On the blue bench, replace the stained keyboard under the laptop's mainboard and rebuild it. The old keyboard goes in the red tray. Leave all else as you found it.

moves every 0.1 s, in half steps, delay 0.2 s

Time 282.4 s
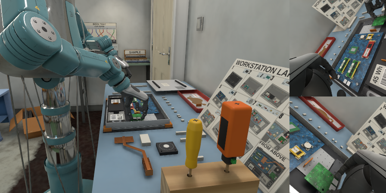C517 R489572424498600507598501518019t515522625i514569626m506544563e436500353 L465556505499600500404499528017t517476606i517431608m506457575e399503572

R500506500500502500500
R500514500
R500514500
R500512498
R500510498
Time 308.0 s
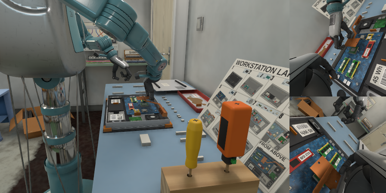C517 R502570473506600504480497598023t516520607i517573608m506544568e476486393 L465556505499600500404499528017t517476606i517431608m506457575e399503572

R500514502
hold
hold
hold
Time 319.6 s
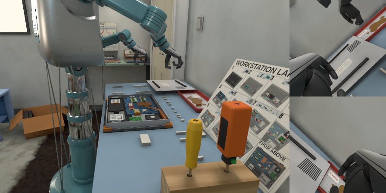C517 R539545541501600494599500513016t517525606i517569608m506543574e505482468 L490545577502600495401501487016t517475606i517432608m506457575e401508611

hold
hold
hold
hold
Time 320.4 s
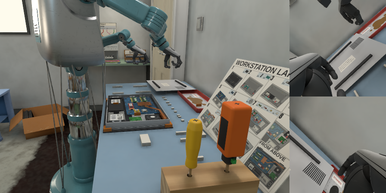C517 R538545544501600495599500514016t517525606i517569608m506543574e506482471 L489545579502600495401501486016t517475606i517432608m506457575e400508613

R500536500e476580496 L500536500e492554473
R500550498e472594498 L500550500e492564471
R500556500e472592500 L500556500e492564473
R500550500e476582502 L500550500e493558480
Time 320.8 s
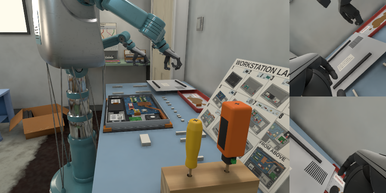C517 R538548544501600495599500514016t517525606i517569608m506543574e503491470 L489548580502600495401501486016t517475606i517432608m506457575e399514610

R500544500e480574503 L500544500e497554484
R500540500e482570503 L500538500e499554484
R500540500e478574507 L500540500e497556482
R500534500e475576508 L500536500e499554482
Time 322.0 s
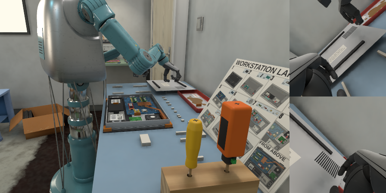C517 R538567544501600495599500514016t517525606i517569608m506543574e491526473 L489567580502600495401501486016t517475606i517432608m506457575e397538600

R558514540500498500500 L555520542500498500500e540476525
R569518551 L567526550e549474513
R575520553 L573526553500498500500
R573520551502498500500 L571524551
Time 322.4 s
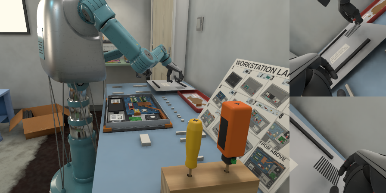C517 R545569548501600495599500514016t517525606i517569608m506543574e493525479 L495569584501600496401501485016t517475606i517432608m506457575e402535604

R557514542 L556518540500498500500
R540508529 L538512527
R521506515 L521508513
R510504507 L509504509
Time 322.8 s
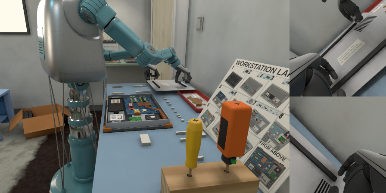C517 R560573559500600495599501515016t517525606i517569608m506543574e497519494 L509574594501600495401500484016t517475606i517432608m506457575e413529605

hold
R502500500
hold
hold
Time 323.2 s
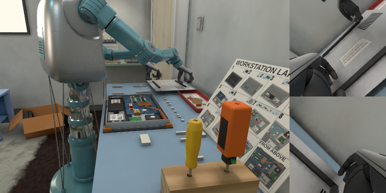C517 R563573561501600495599500516016t517525606i517569608m506543574e497517498 L512575596501600495401500484016t517475606i517432608m506457575e416527604

R500500500
R500506500500498500500 L500508500
R500520500 L500520500
R498528500 L500526498
R498526500 L500524498502500500500
R500516500 L500516500
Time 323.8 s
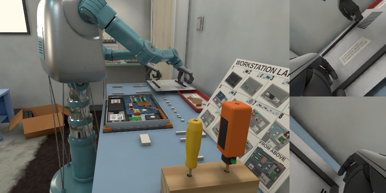C517 R563575561501600496599500516016t517525606i517569608m506543574e497517499 L512577597501600495401500484016t517475606i517432608m506457575e416527604

R500508500
hold
hold
Rt501505500i500496501 Lt500496500i500505500
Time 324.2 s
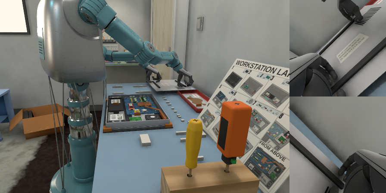C517 R563579561501600496599500516016t517525606i517568607m506543574e496518500 L512580596501600496401500484015t517475606i517432608m506457575e416527603

hold
Ri500495500
R498504498500500500500i501495500 Lt501497500i501505500
Rt500501500i501495500
Rt500501500i501495500 Lt500498500i500505500
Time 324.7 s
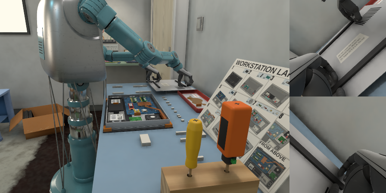C517 R563579561501600496599500516010t518529606i517566608m506543574e496518500 L512580596501600496401500484011t517472606i518436608m506457575e416527603

Rt499502500i500495500 L500502500t500498500i500505500
Rt500503500 Lt500497500
Rt500504500i500496500 Lt500497500i501505500
Rt500504500i500496500 Lt500499500i501505500
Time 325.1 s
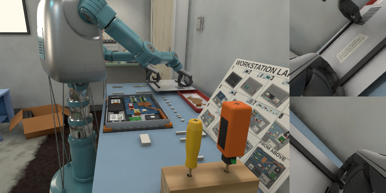C517 R563579561501600496599500516005t518531606i518560607m506543574e496518499 L512580596501600496401500484005t518469606i518441608m506457575e416527603

Rt500499500i500500501 Lt500499499i500502499m500500499
Rt501504497i501495497m500500499 Lt501492496i501506496m500500497
Rt501510494i502490494m500500497 Lt501486492i502511492
Rt502515492i503487492 Lt502485492i503513492m500500497
Rm500500497 Lt502484492i503514492m500500497
R500502500t502515492i503486492m500500497 Lm500500497
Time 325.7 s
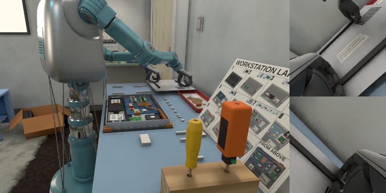C517 R563579561501600496599499516001t518534606i519557607m506543572e496518499 L512580597501600496401500484001t518466606i519443607m506457572e416527603

Rm500500497 Lm500500497
Rm500500497 Li503515491m500500497
Rm500500497
Lm500500497
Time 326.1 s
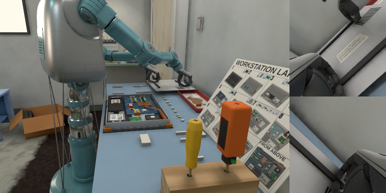C517 R563579561501600496599499516001t518534606i518557607m506544569e496518499 L512580596501600496401501484001t518466606i518443608m506456568e416527603

Rm500500497
Lm500500497
hold
Rm500501498
R500498500 L500498500m500499499
R500492500500500500500 L500492500
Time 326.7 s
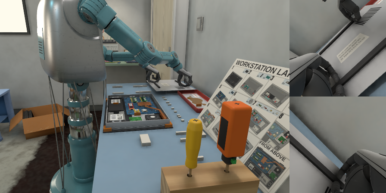C517 R563579561501600496599499516001t518534606i518557607m506544564e496518499 L512580597501600496401500484001t518466606i519443608m506456564e416527603

R500486500 L500486500
R500480500 L500480500
R494472498502500500500 L496472500
R486464497 L486466497
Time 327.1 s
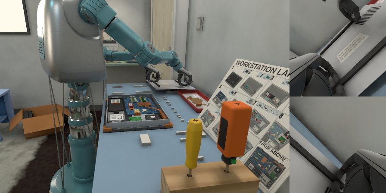C517 R563577561501600496599499517001t518534606i518557608m506545563e496518499 L512579596501600496401500484001t518466607i519444608m506455563e416527603

R460470493500500500500 L460468493
R437478490 L437478490
R424484493e487524461 L424482493
R426484499e488518471 L426482497
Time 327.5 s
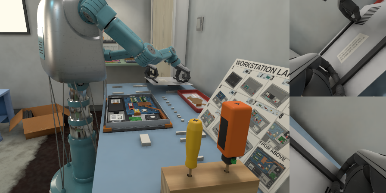C517 R557571560502600497599499517001t518534606i518557608m506545563e496520494 L507572596501600496401500484001t518466607i519444608m506455563e412529605

R443488512500492502500 L436486500502492500500
R462490524502484502500 L446488496502484502500
R478492533502478502500 L454488491502478502500
R484492537502476502500 L459488489502476502500
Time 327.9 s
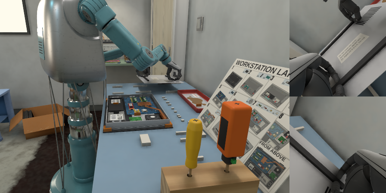C517 R545568560502600497598499519001t518534606i518557608m506545563e493524488 L494569595502600497402501482001t518466607i519444608m506455563e399534609

R485490541502474502500 L461488489502474502500e479512485
R485490543502474502500 L463488490502472502500
R483490545504474500500 L465488490504472502500
R483492545504474500500 L466488492504474502500e491506491
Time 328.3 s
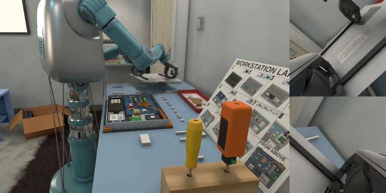C517 R540566569501600498593500537001t518534606i518557608m506545563e494523490 L483567593501600499407500463001t518466607i519444608m506455563e393537606

R483492541502476502500 L470488494502478500500e494502504
R486492535502482502500 L478490497502482500500e498500504
R490496523502488500500 L486496495502488502500
R495498512502494500500 L494496496500494502500
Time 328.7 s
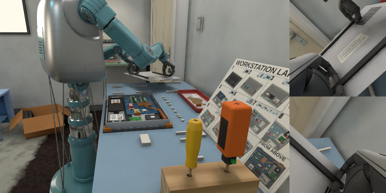C517 R537565577501600500586500552001t518534606i518557608m506545563e495521494 L477564592501600500414501449001t518466607i519444608m506455563e390539604

hold
Rt501515492i503485490 L500500500500500500500
hold
hold
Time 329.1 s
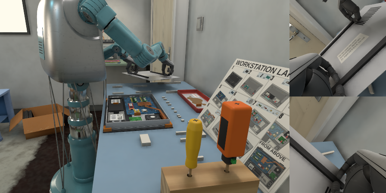C517 R536564580500600501582499557001t518534606i518557608m506545563e495521495 L475564591500600501417500444001t518466607i519444608m506455563e390539603

hold
B498498497
B492492490
B484483480
B476474469
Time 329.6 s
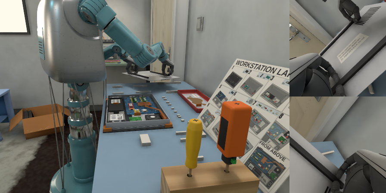C517 R536564580500600501583499556001t518535606i519557608m506545563e494521495 L475564591500600501417500444001t518466607i519444608m506455563e390539603

B468467459
B462462452
B458458447
B456456444
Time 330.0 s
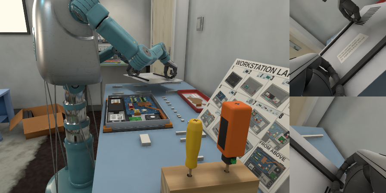C517 R538564553500600501587500548001t518535606i519557608m506545563e489521472 L479564570500600501412500452001t518466607i519444608m506455563e395539589

B455455442
B456456443
B458459447
B462463452
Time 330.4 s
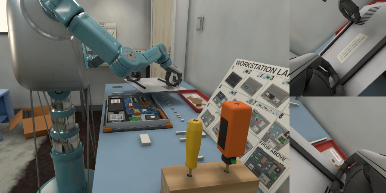C517 R536564509500600501594499535001t518535606i519557608m506545563e473521431 L480564534500600501406500465001t518466607i519444608m506455563e400539562

B468468459
B476475468
B484483478
Li503515489 B492491489
